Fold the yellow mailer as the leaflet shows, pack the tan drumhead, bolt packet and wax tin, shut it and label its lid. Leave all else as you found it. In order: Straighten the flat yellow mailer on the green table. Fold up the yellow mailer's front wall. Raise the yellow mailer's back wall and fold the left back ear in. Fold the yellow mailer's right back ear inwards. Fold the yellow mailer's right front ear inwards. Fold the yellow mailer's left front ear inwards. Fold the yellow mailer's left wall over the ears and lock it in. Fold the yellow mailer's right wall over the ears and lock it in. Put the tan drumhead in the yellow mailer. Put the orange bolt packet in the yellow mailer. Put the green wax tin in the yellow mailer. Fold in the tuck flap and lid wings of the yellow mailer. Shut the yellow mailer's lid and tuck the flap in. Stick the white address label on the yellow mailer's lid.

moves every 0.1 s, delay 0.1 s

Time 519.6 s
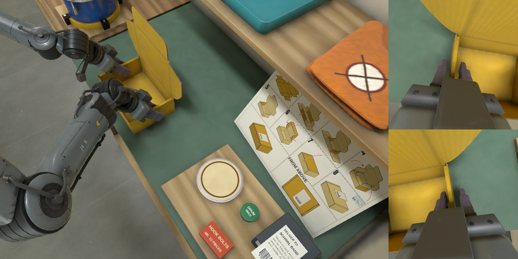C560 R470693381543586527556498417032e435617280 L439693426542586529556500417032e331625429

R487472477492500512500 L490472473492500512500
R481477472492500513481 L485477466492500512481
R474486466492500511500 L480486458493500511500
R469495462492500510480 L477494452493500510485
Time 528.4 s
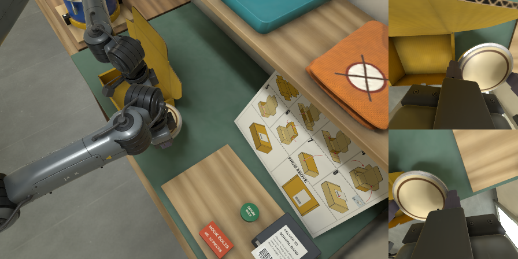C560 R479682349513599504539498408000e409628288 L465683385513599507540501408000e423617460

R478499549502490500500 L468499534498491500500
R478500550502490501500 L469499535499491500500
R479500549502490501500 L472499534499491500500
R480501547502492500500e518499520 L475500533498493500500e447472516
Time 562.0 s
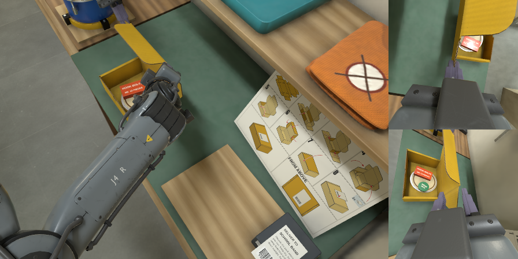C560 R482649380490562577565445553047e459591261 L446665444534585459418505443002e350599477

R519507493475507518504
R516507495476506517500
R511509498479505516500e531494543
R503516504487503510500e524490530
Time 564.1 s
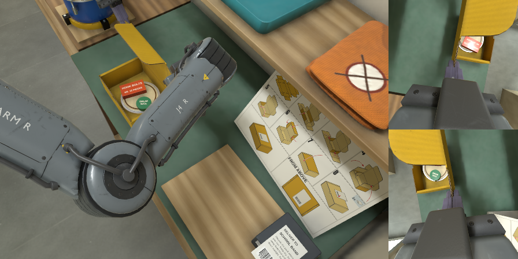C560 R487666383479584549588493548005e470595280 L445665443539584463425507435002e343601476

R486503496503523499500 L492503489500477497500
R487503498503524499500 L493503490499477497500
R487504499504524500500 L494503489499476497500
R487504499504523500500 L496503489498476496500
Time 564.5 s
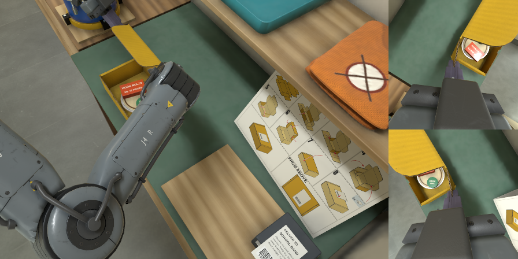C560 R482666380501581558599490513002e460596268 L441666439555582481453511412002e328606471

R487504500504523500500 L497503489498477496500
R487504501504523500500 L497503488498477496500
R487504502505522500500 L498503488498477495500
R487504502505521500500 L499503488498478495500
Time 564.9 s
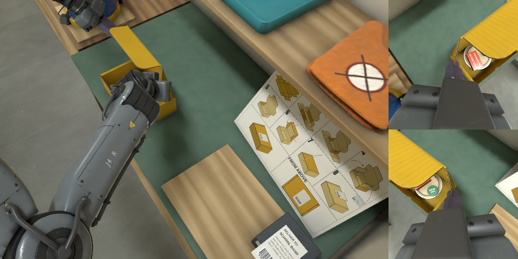C560 R477667380523577559597489477002e449600262 L439667435563577501488511401002e320611461

R488504503505521500500 L499503488498479495500
R488504504506521500500 L500503488498479495500
R488504503506521500500 L500504488497479494500
R488505503507521500500 L500504487497480493500
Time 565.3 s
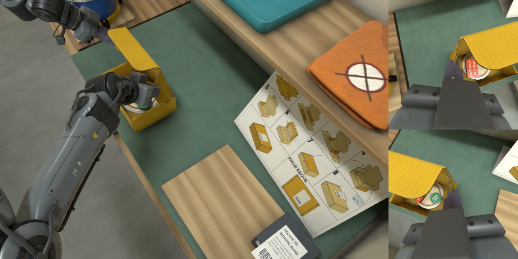C560 R472668381545571553581492442002e435610264 L438668430565572524527508404002e322618450

R489505504508521499500 L501505488498479492500e521518466
R489505505509521499500 L501505488498479491500
R490506504509521499500 L501505488498479491500
R489509501511517496500e470514521 L498508489500483488500e504511457
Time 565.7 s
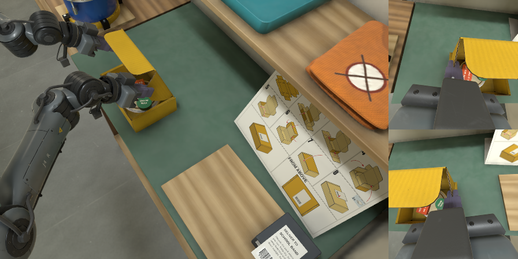C560 R468670382562564546560499420002e417620276 L438670425564565542554501416002e331626433

R488512497512511491500e478506510 L494511490504489485500e490506460
R488516494513506486500 L491515490509494483500e485502466
R489519493513503483500 L490518492511497481500e492501475
R490520494512501482500 L491519494512499481500e501501479
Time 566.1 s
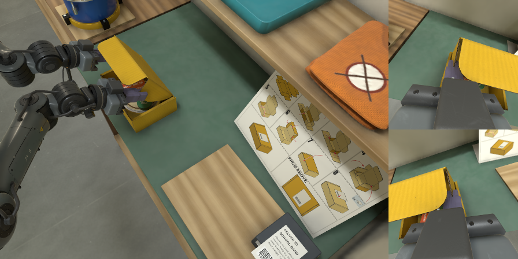C560 R463676381577543546549507413002e409622279 L436676421570543556565494424002e327628418

R492519495512500482500 L492518496513500482500e506501471
R495518495511500483500 L494517497512500484500e512501464
R496517496509500485513 L495516497511500486500e520500463
R497511497505500491500 L497510498507500492500e517499474
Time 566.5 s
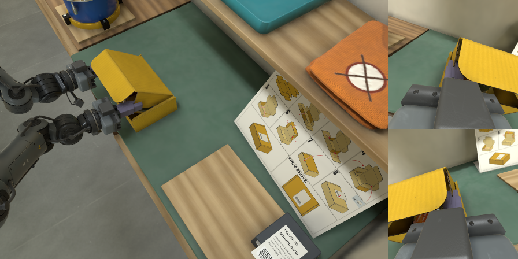C560 R460685379585508552552508415002e403626291 L432685419579509561562491422002e332628404

R498504499502500497500
L500500499
L500500500500500500500
hold
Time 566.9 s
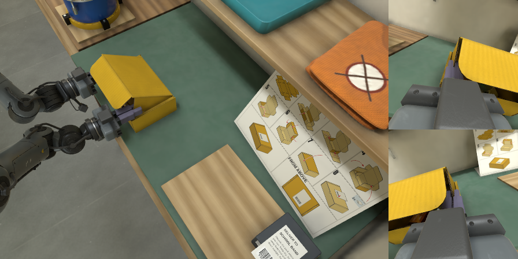C560 R459686378585505553552508415015e402626293 L432686419579507562562492422002e334628402

hold
R493500494
R485499485
R478499480
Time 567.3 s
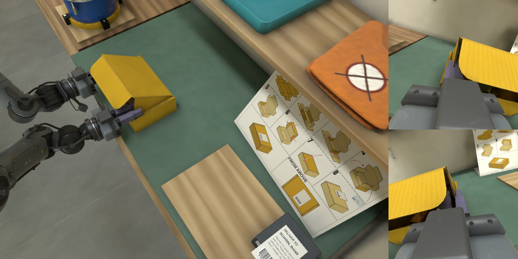C560 R457685377585505553552508415015e400625291 L432686419579506561561492422002e333628402

R477498481
R485499489
R495500496
hold
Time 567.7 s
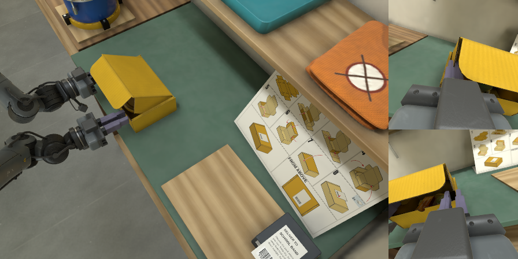C560 R449685370585505553552508415015e396624287 L432686419579506561562492422002e333628402

hold
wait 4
L501499499
hold
L500499500
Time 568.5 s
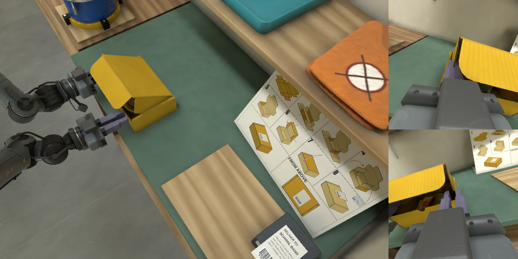C560 R449685370585505553552508415015e396624287 L432686418579506561562492422002e334628402

hold
R500499499499500500515
R502491491493494501500
R505482481485487501500e531477437
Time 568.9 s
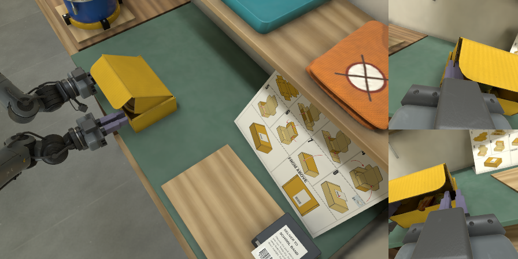C560 R449684370584506553553507415015e400622281 L432686419579506561561492422002e333628402

R504477480482480502524e540466430
R497475493484475504500
R492474503485473505510
R490473507486473505500
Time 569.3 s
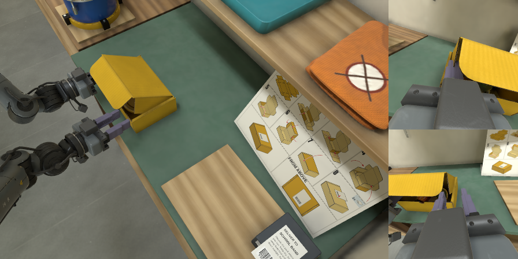C560 R449673365559529576580490441049e421606255 L432686418579507561562492422002e333628402

R490475509486472505509
R490478511486472506500
R491482513484474504500
R492488516480477501500
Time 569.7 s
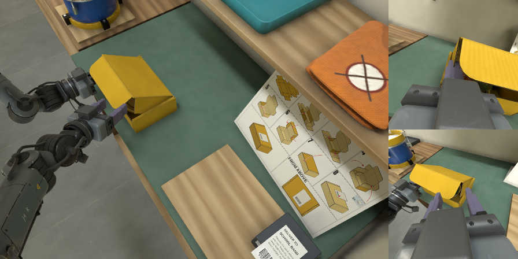C560 R445664368526548584596488477058e444588248 L432686418579507561562492422002e333628402

R494495519477480497500
R496500523476481495500
R497502525477483495503
R499503523479485494500e525526547
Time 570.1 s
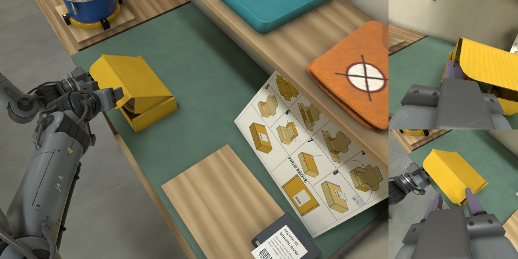C560 R442662377506574567597481513058e455592259 L432686418579506561562492422002e333628402

R499504521481486495500e531522559
R500504521481486495500e537517574
R500504522480486495500e537511587
R500505522481487495500e531503591 L500499500500500499513
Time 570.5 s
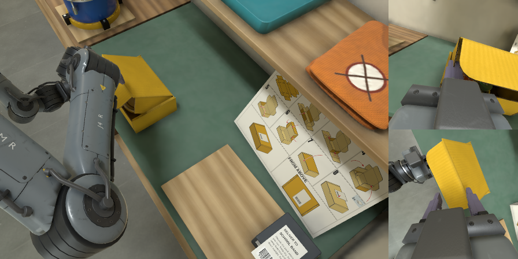C560 R441664386501592539588481543061e470599288 L432686418579507561562492422002e333628402

R500508521483490496500e521497581
R500513519487493497500e512494564
R499519516493496499500e506494539
R499519511e502496518
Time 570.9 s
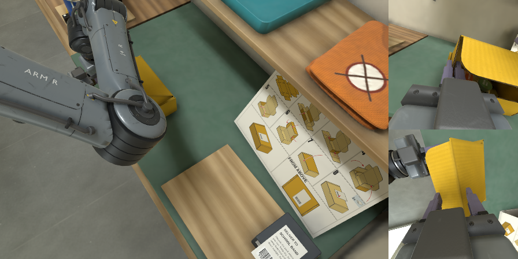C560 R442668394502597523582485556061e477597315 L432685419579506561562492422015e333628402

R499511505e500499506
L496500498
L483499494e483497493
L474498492498500501503e469495494
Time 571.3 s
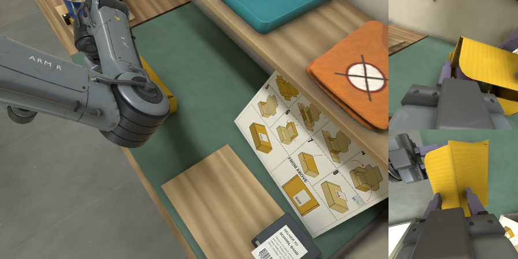C560 R442672396501598522582486556061e477596316 L430685418579506561562491422015e330627400

L474498496494501505500e462495509
L481497504490503509510
R500500501 L488497510485504513500
L491497513481505516506
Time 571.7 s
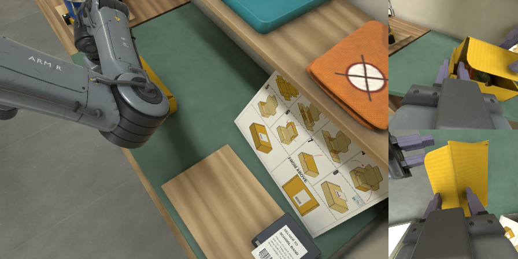C560 R441672396501598522582486556061e477596316 L420684417579521558561488421025e313624410

L492496515479506517500
L494496515479506518507
L497497514480506517500
L501496513481506516510
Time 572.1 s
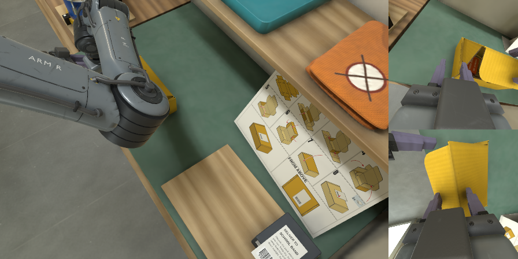C560 R441672396501598522582487556061e477596316 L417683424572557538558479421038e302618428

L506496515483505516500
L511496517485505515511e511491544
L515496516488505513500e516494536
L518497515490504511500e519502516
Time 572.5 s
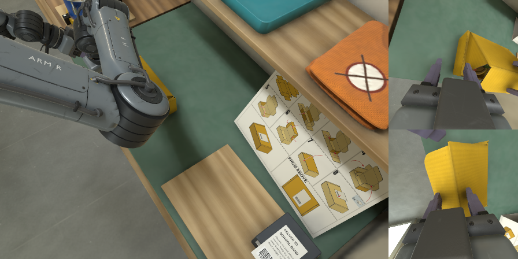C560 R441672396501598522582486556061e477596316 L420681430559579517557474422059e305615445

L519498512491504509500
L520499512491504509511
L520499512491504510500
L521499510491505510500e552517490
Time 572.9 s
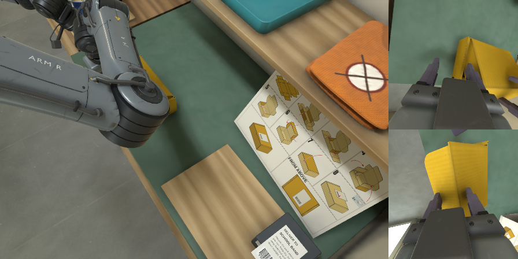C560 R441672396501598522582486556061e477596316 L429680437547588503557472423070e319621442

L521499509490505510506e559509504
L526500507490505511500e568502511
L534501504491505513500e578494513
L541503495494505513500e578485515
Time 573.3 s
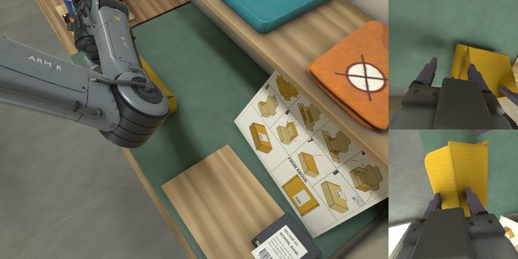C560 R441672396501598522582486556061e477596316 L440679441532594488556471423076e347622446

L543505488499504511500e570481508
L541509485501503510500
L540511482501502509500
L534514482501502507500
